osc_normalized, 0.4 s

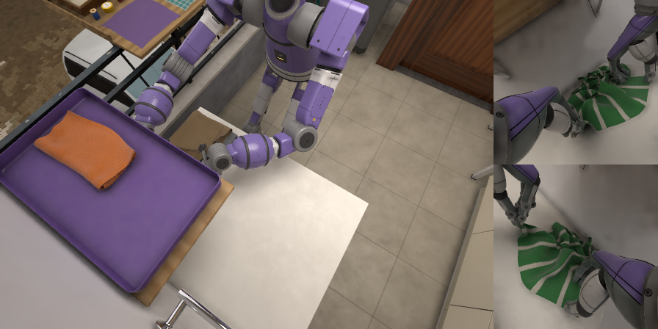R 687 -165 817, 1 1 -100, 93 36 1, 38, tips 15 20 124, 21 73 126, 4 73 125, -13 74 122. L 661 17 848, 20 -6 -98, -96 17 -20, 0, tips 14 -45 125, 22 -49 125, 2 -49 126, -13 -47 122. Base. Camera 760 331 1739, -33 -23 -92, -55 83 -1

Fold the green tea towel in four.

[-0.001, -0.001, -0.011, 0.000, 0.000, 0.000, 0.22, 0.000, 0.013, 0.000, -0.002, -0.018, 0.003, 0.000, -0.001, -0.002, 0.000, -0.011, 0.000, 0.000, 0.000, 0.000, 0.000, 0.000, 0.000, 1.00, 0.000, 0.000, 0.000, 0.000, 0.000, 0.000, 0.000, 0.000, 0.000, 0.000, 0.000, 0.000, 0.000, 0.000, 0.000]
